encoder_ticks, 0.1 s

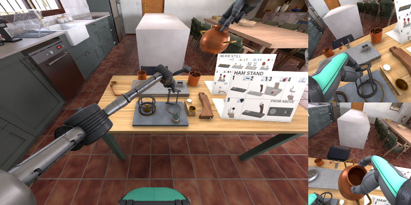R joints 107 28 -48 32 64 -79 23, 726 -312 1197, 10 40 -91, 96 -27 -1, 68, tips 15 4 125, 23 87 125, 6 87 125, -10 43 56, -22 42 51. L joints 69 -2 -58 58 32 -61 57, 649 -125 882, -1 -34 -94, -100 2 1, 0, tips 13 -44 124, 16 -53 125, 6 -45 63, -10 -43 56, -22 -41 51. Torso joints 238. Base. Head 0 38. Camera 144 -1 1291, 70 0 -71, 0 -100 0
3268,2362,1500,2411,2773,1152,2309,68,15,4,125,23,87,125,6,87,125,-10,43,56,-22,42,51,2836,2027,1386,2705,2412,1355,2692,0,13,-44,124,16,-53,125,6,-45,63,-10,-43,56,-22,-41,51,238,0,0,2048,2047,2480

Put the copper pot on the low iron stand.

3268,2365,1501,2417,2774,1150,2312,54,18,39,120,22,68,124,6,70,122,-10,43,56,-22,42,51,2843,2021,1371,2704,2394,1345,2741,0,17,-60,118,20,-36,118,6,-44,63,-10,-44,56,-21,-41,52,238,0,0,2048,2047,2480
